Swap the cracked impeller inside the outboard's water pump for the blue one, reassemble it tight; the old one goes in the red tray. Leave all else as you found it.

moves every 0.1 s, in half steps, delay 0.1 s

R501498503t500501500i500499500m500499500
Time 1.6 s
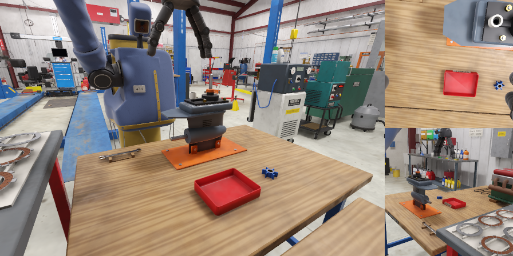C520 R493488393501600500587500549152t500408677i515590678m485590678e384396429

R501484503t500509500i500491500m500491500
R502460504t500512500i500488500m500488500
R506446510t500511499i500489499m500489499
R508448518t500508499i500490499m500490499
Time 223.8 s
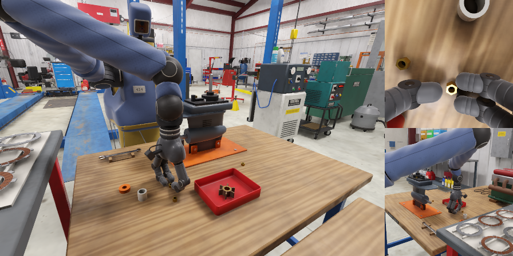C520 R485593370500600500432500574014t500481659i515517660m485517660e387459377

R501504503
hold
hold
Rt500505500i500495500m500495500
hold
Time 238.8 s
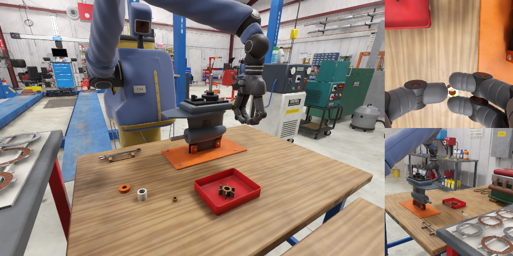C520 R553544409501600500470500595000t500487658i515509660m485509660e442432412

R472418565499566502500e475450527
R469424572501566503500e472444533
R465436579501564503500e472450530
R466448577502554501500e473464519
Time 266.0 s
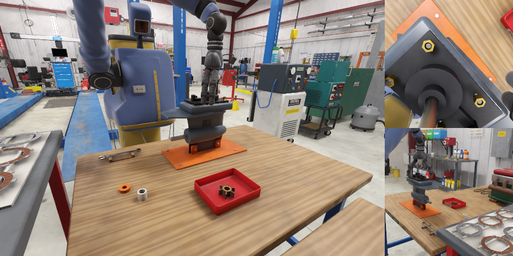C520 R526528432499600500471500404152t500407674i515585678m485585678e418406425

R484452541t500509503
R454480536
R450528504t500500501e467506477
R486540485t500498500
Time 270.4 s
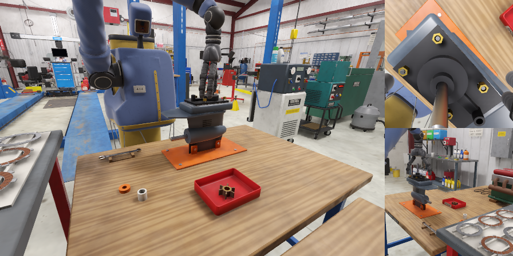C520 R518526436500600499470500405148t500415677i515585678m485585678e411404425

R529518489
R542500499
R535494499
R524496502t500507502
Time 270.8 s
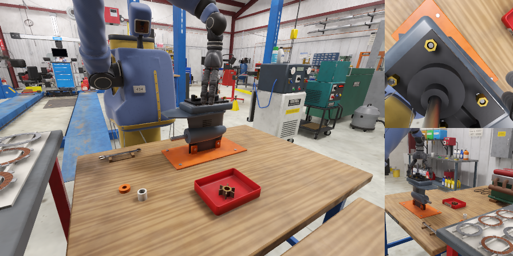C520 R524528434500600500471500404152t500409675i515585678m485585678e417406425

R518492508t500507502
R513466510
R508442507t500501500
R502450504t500498499
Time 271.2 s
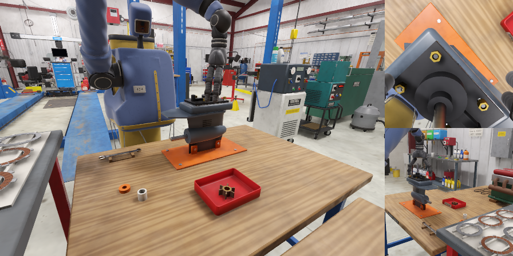C520 R527524435500600500470500405147t500416677i515585678m485585678e419406426

hold
hold
hold
hold
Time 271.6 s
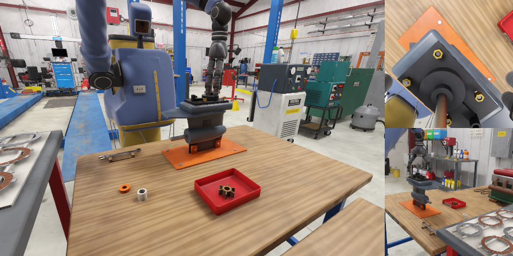C520 R527520435500600500470500405149t500414676i515585678m485585678e417403429

hold
R463530504
R432556503e456514459
R454546497
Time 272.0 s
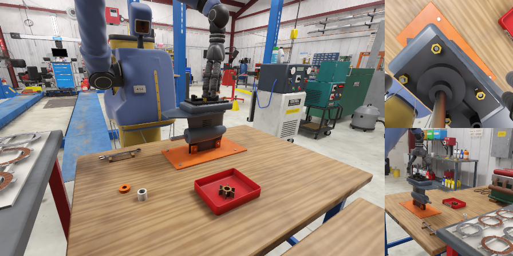C520 R520526435500600500470500405149t500414676i515585678m485585678e413405425

R501516494
R533502494
R542498491t500501501
R540496486t500505502
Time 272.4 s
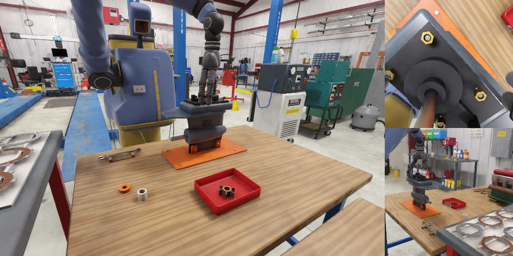C520 R522528434500600500472500404152t500407674i515585678m485585678e414406424

R529494489t500509504
R505470516t500509503
R479452541t500507503
R454482529t500502501
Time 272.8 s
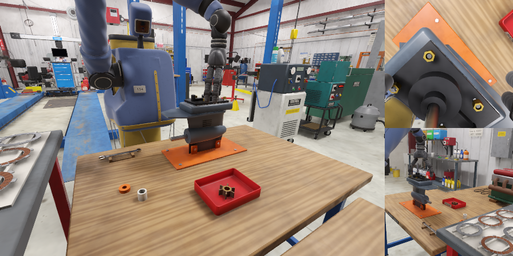C520 R524524436500600500470500405146t500416677i515585678m485585678e415404427

R448532498t500498499
R487540483
R530518487
R545500489
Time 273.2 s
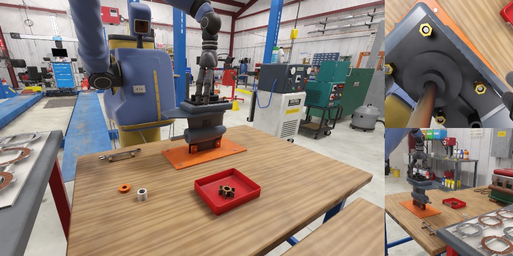C520 R519529435500600500471500404149t500414676i515585678m485585678e412406423

R541496480
R529498477t500507503
R521494487t500508503e517500510
R513466498t500507503
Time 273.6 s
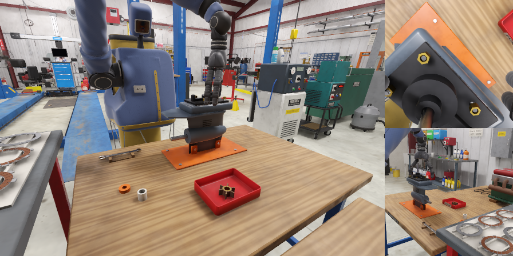C520 R527528431500600501470501405149t500413676i515585678m485585678e419407424

R507440504t500502501
R502450505t500499500
R501480503t500498499
hold
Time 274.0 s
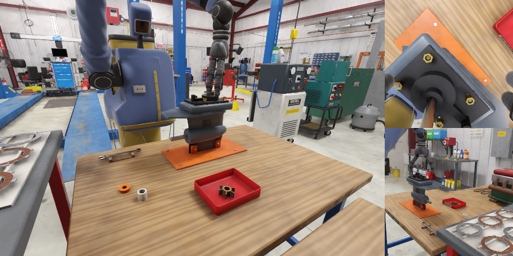C520 R527520431500600500470500405148t500415677i515585678m485585678e417404428

hold
hold
hold
R460530521
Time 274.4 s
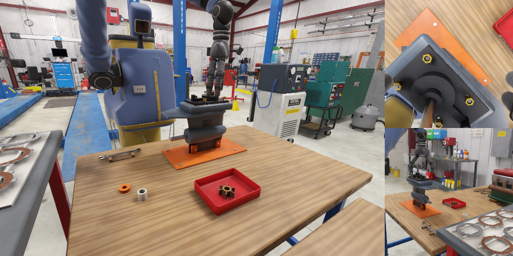C520 R528520431500600500470500405149t500414677i515585678m485585678e417404429

R428556533
R449546522
R499516502
R533502494
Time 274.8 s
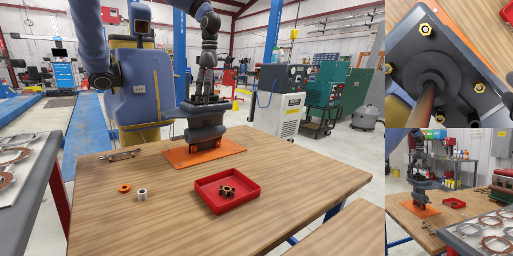C520 R519528434500600500470500404150t500413676i515585678m485585678e412406423

R542498491
R542500487t500505502
R529496489t500508503
R505470516t500508503
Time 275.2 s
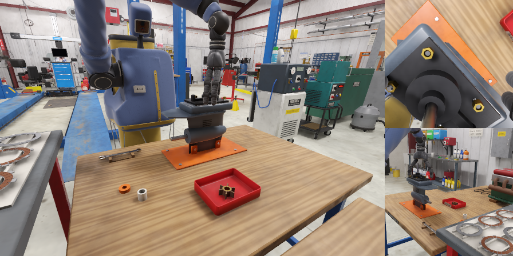C520 R526528433500600501471501404152t500409675i515585678m485585678e417407424

R479450541498502499500t500507502
R455482527t500502501e461484501
R449532496t500499500
R487540483t500497499
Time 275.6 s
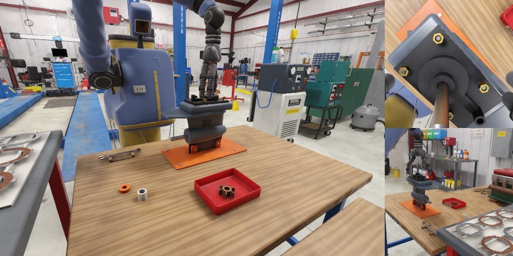C520 R520524437500600500470500405146t500416677i515585678m485585678e413404426

R527518488
R540500498
R536498497
R527498501t500506502
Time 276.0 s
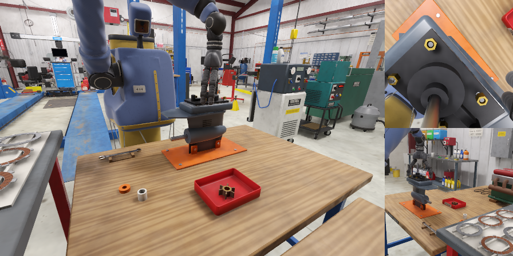C520 R523528435500600501471501404152t500409675i515585678m485585678e415406424

R521492507t500506502
R513464510t500505502
R507442508t500501500
R502450505t500499500
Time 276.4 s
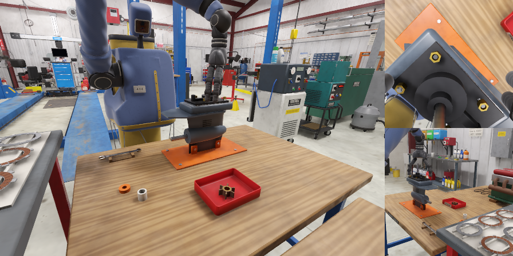C520 R527522435500600500470500405147t500415677i515585678m485585678e418404428

hold
hold
hold
hold
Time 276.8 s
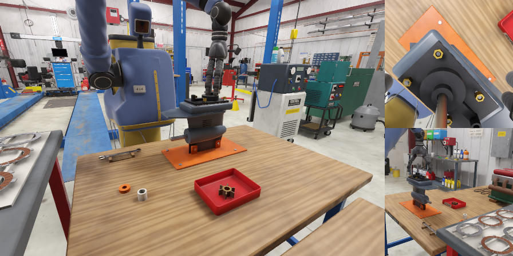C520 R527520435500600500470500405149t500414677i515585678m485585678e417403428

hold
R481498526500514500500
R464498544500532500500
R469498538498558499500e480510479
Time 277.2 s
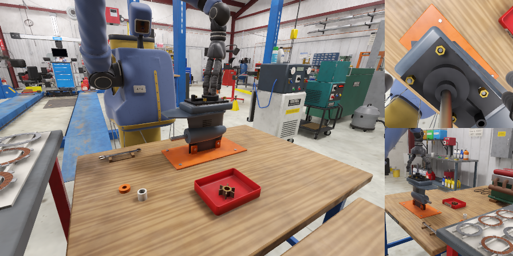C520 R525520438500600500463500407149t500414677i515585678m485585678e416403428

R488498516497582501500e498518476
R502500505499596502500e508526470
R505500503502598501500
R501500503500596500500
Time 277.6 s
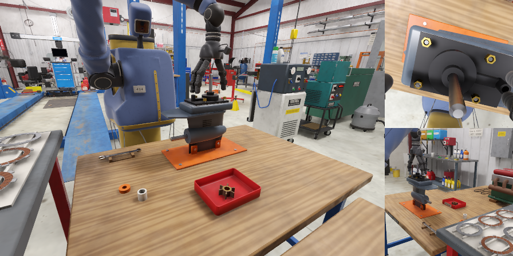C520 R522520441500600500418500443149t500414677i515585678m485585678e414406423

R499498502499596502500
R500496504499598502500e509524475
R502498504499592502500
R502498504498558499500
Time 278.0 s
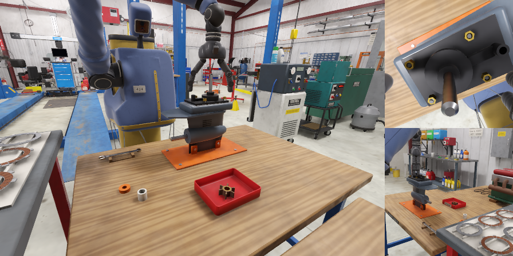C520 R522520441500600500401500510149t500414677i515585678m485585678e415412417

hold
R499496502500502500500
hold
R499504506
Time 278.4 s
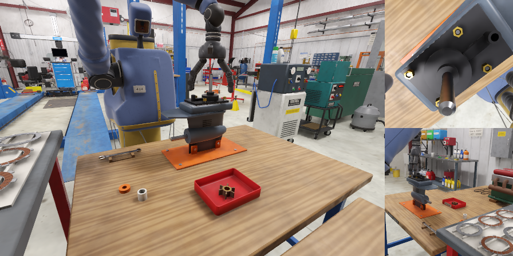C520 R522520441500600500404500527149t500414677i515585678m485585678e415414415

R489532528
R477556544
R480544519
R488516477e488508489
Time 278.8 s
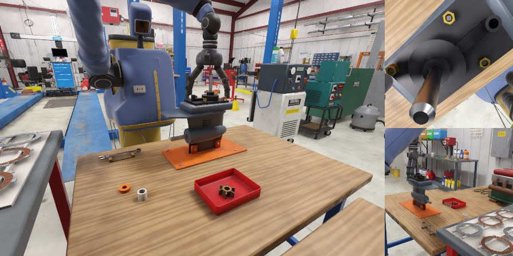C520 R518528446500600500404500527149t500414677i515585678m485585678e416418411

R482500455
R471494454499504502500
R499468481t500510503
R536450518t500512504
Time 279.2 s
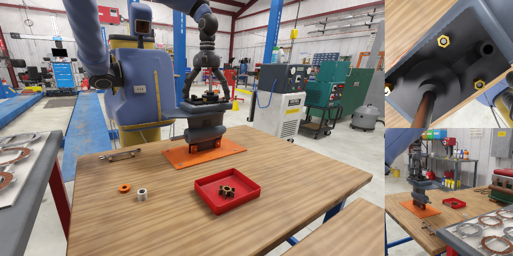C520 R516528438500600500403500526152t500407674i515585678m485585678e411418409

R534484549t500508502
R502532554t500501501
R482540515t500498500
R485514473
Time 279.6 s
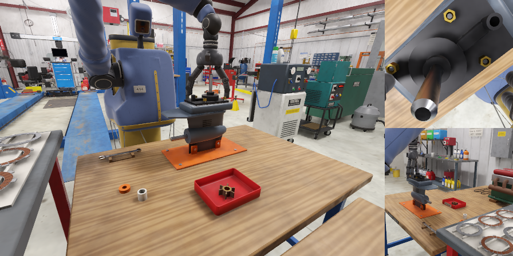C520 R519528446500600500404500527148t500415677i515585678m485585678e416418411

R480500454e469502485
R471494454
R499468481t500510503
R536452518t500512504
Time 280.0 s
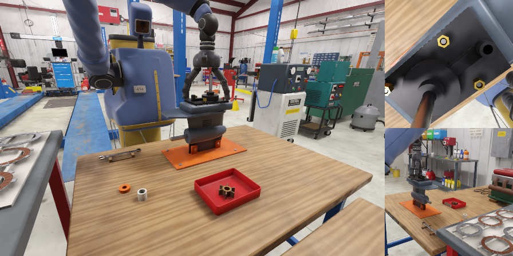C520 R516527438500600500403500526152t500410675i515585678m485585678e411417410

R534484549t500508502
R502532554t500501501
R482538515t500498500
R484514472
